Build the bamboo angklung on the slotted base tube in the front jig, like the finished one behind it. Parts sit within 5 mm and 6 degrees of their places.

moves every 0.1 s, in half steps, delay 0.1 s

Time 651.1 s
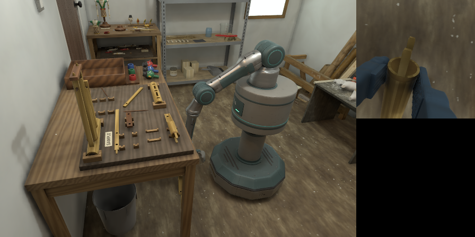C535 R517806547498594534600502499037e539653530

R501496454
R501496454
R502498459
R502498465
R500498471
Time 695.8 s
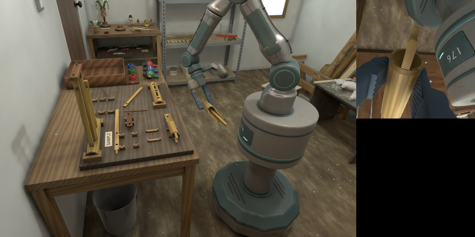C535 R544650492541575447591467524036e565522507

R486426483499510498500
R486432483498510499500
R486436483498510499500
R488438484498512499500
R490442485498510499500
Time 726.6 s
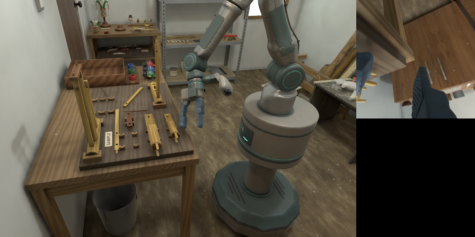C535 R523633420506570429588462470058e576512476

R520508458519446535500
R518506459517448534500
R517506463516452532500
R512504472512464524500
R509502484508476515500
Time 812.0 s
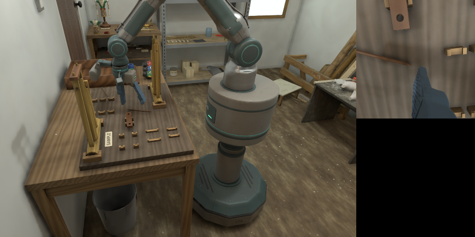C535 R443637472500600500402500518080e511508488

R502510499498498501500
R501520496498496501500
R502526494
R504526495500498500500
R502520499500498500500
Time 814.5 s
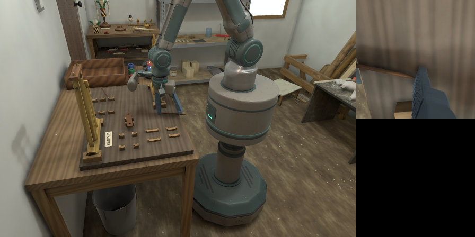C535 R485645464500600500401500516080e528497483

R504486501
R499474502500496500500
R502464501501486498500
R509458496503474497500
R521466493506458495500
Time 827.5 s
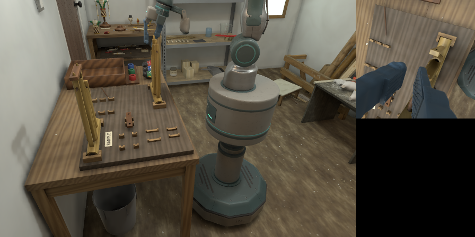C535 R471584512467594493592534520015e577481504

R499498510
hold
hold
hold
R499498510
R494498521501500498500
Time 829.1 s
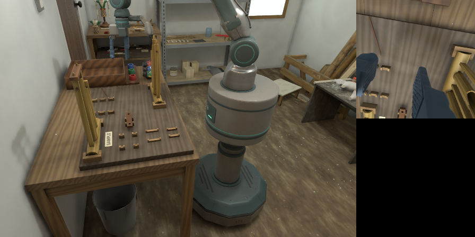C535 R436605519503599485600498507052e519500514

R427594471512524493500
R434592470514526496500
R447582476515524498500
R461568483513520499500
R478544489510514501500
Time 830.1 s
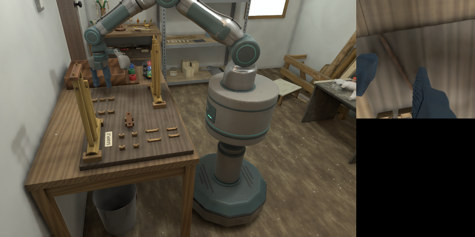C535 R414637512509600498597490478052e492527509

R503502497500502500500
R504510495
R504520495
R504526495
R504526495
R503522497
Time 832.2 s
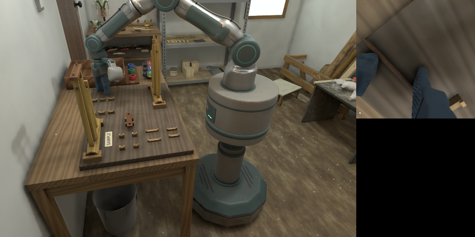C535 R413645507506600494574491433052e490530508

R502490499500508500500
R504474499500496500500
R503460497502496501528
R499456489504514501500
R496460478504534501500
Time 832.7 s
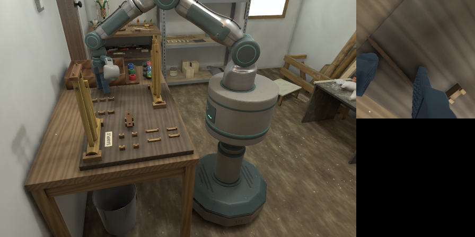C535 R413641507506600494567491426052e491528508

R492474469506548502500
R490484464507556504500
R490496464507558504500
R492502469505554504500
R496508478503540503500
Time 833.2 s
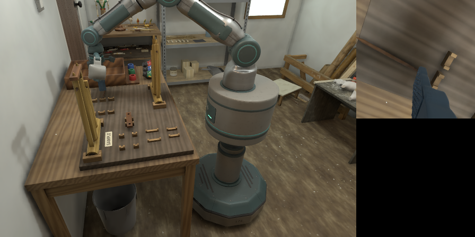C535 R410635500502600498531497405080e493526503

R497506489503524503500
R500502494501512502500
hold
hold
hold
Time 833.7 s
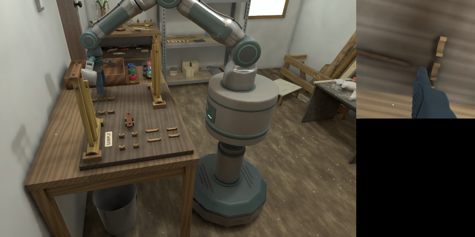C535 R409637496500600500510500401080e493526500

R504504501500498500500
R504510501
R504520499500498500500
R504526499500498500500
R506528500
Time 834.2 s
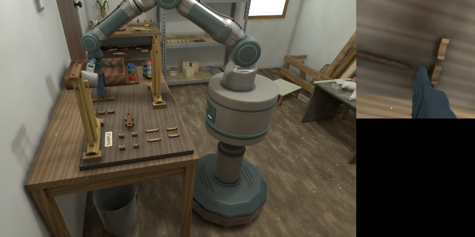C535 R410640496500600500512500401080e492527500

R504524499
R502516499
R502508499
R502504501
hold
hold
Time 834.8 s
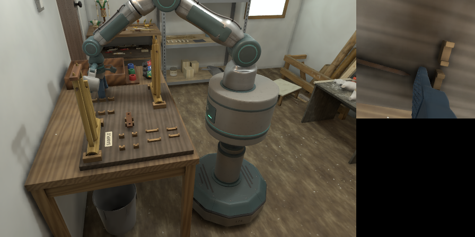C535 R410645496500600500512500401080e490530500

R502502501
R502500501
R501498502
R502496509
R500494521
R499494531
R498496537
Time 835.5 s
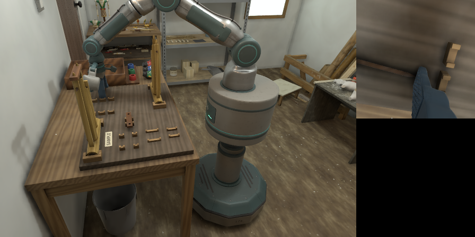C535 R410645499500600500512500401080e491530501

R497498539
R499498533
R500496523
R501494511
R501492502
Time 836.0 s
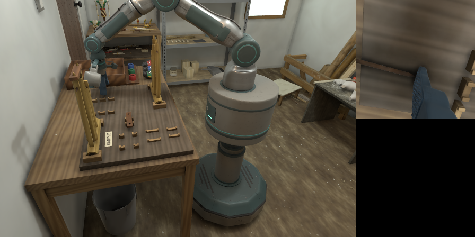C535 R409645507500600500512500401080e490530506

R502482499500498500500
R502470499502494501500
R503460503501482502500
R504460509503468505479
R504470522504454507500
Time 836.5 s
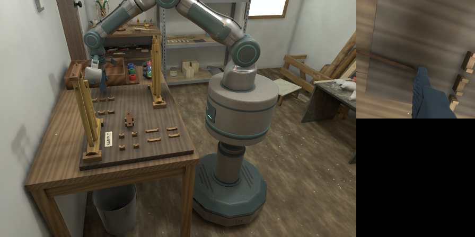C535 R409639508499600500521500402080e492527506

R502480530504444509460
R503488538505438510460
R502492542505438510466
R504496543505438510500
R502498544507438510500
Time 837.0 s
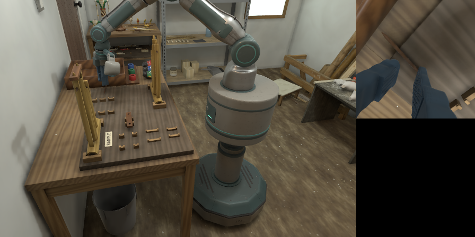C535 R409635517490600501566507426023e496521509

R502498544509438511500
R504500543509438511500
R505502541510438509500
R501504540510440509500
R501508534510442509500
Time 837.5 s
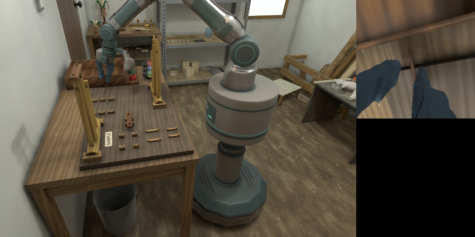C535 R410636528480598500595519474023e499518516

R500510527509446511500
R499510516508458509500
R500508508505474506500
R501502502501488502500
R502498499
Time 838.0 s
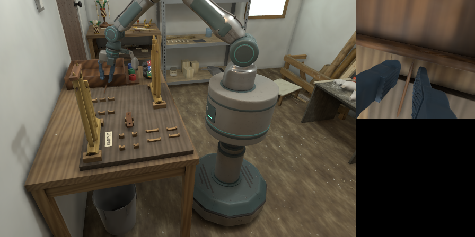C535 R409639534474597497596526511023e500519520

hold
hold
hold
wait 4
R499506496
R497518495502500501494
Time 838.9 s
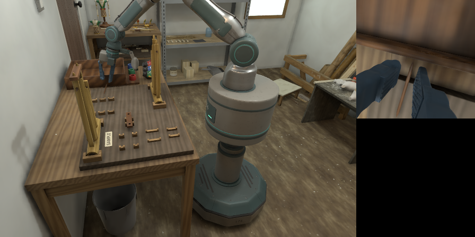C535 R409639533474597497596526511023e500519520

R493530496
R491534495501500498494
R490530497
R492524498
R492514498
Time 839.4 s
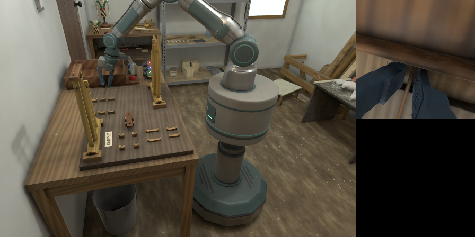C535 R406648533475597497596525511015e495525520

R497508497
R499502498
hold
hold
hold
R502496501499500502485
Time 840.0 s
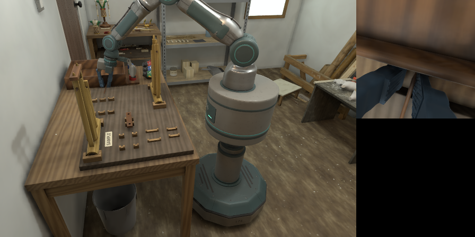C535 R405649532475597497596525511015e494526520

hold
hold
hold
hold
hold
R502492499
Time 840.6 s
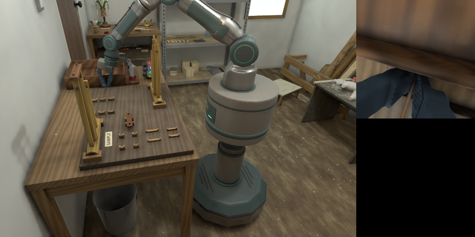C535 R405649533474597497596526511004e494526520

R502484499
R505464497500498500500
R509444496500496500500
R526424495496492499500
R547412495493488496500
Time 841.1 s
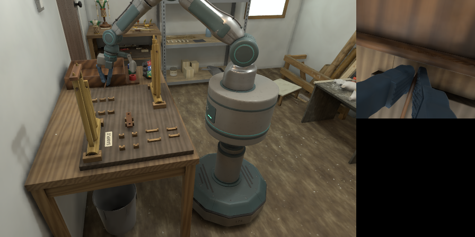C535 R406641532474597496596526513004e497522520

R573412507490486497500
R591420518490486497500
R603428532494488500500
R607434539
R608440544501498502500
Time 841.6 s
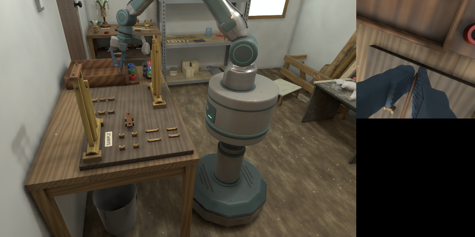C535 R427621537476596487594527522004e515505522

R608444544503500505500
R609446542505502506500
R606446537505504506500
R594454527505504506500
R578462518505504506500
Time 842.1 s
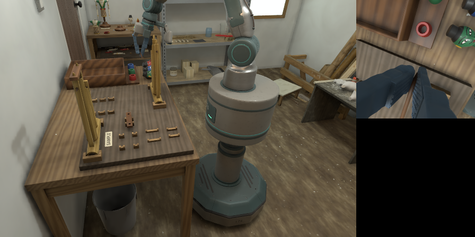C535 R454607547470595490592532521004e540490521

R552476509505502504500
R530486503503502503500
R513494498
hold
hold
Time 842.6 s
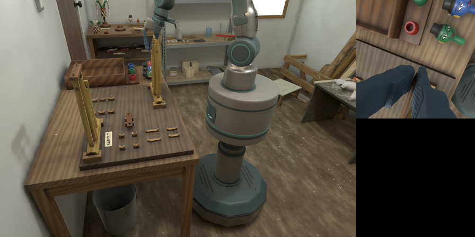C535 R464603549467594493592534520004e553485517

hold
R503496497498498499500
R504496493
R506498487
R506498481
R507496477
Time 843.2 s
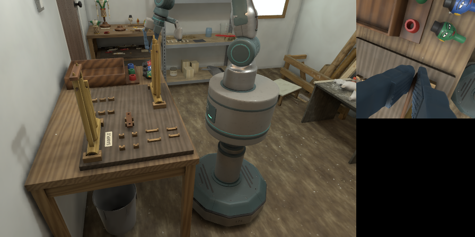C535 R464603547467594492592534521004e553485517

R508498473498500499500
R509498469
R509496467
R510496465
R511498464
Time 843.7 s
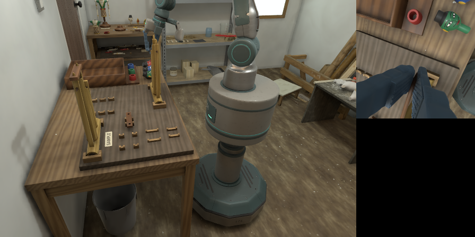C535 R466602541467594491592534520004e555484514

R509498463
R510498465
R510498465
R510496465
R509496467
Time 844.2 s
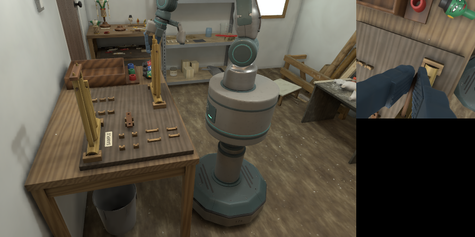C535 R468603532467594491592534520004e559483511

R508498473499500502500
R506498481
R503498488
R504496495
hold
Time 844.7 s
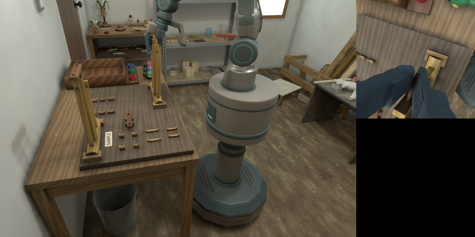C535 R469602526467594491592534520004e561483509

R502498499
hold
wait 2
R502496499500500500510
R502496499500500500509
hold
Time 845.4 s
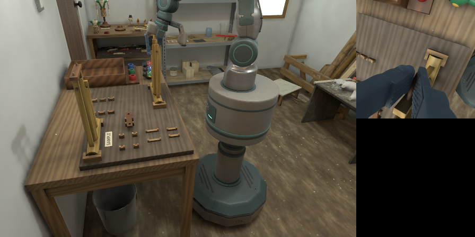C535 R469602526467594491592534520009e562483509

hold
hold
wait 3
R503500505
R502500513
R499498527
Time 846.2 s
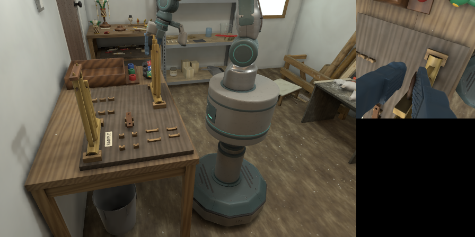C535 R469602526467594491592534520015e561483509

R493498538
R489496538502500501500
R487494530
R493490504
R499492483502502501500
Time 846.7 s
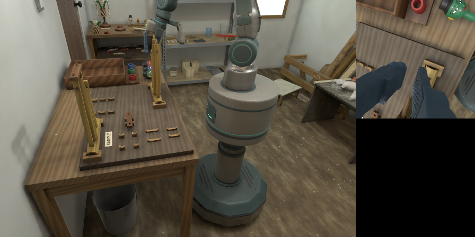C535 R467602534467594491592534521015e558483512

R505494468
R509496463502500501500
R508496473
hold
R501498504
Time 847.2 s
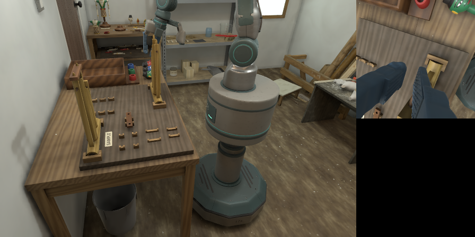C535 R467601528467594493592534521015e561483510

R497498516
R498498520
R499498518
R499498510
hold
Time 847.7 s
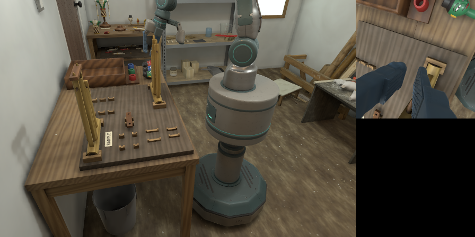C535 R467601532467594492592534521015e559483511

hold
hold
R502498509
R497498518499500498500
R488502521498498487500
R479510517495498476500
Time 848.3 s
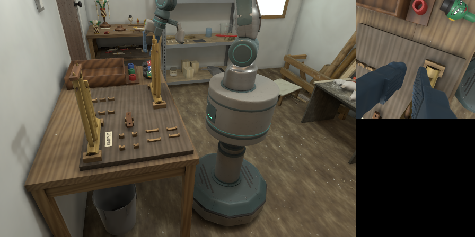C535 R466601534467594492592534520015e558483512

R467522492489498459500
R459530463486496446521
R451538434488496440500
R448540412491498439500
R453540397493500444500
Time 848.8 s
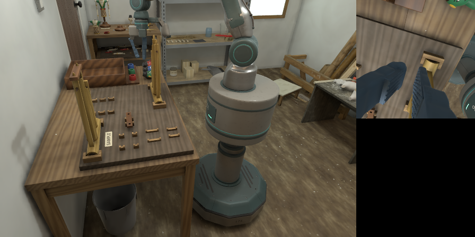C535 R456608529505598483598499522016e530494518

R460538388496502451500
R469538383502506463500
R476538381509510476500
R486538377514512489500
R493538375516512501500
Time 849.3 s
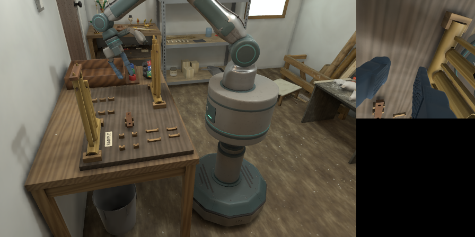C535 R446618501543589483590460517036e501515508

R501536375517512513500
R510536378512510524500
R520530387502504536500
R528524398490496543500
R531516422480486542500
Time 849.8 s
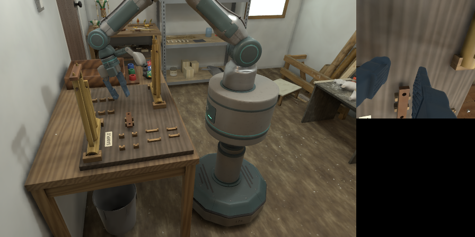C535 R446629470530595491595470505036e504513490

R530510448473480536500
R520504475476482526500
R511498491483486516500
R504496499
R502498501496498501500
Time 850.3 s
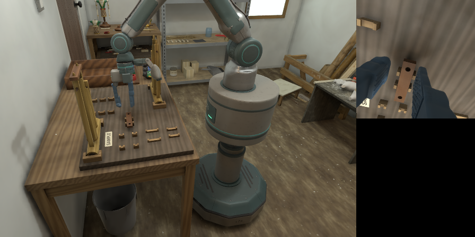C535 R452632457506597476598499521036e515504489

hold
hold
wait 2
R503498503
R503498505
hold
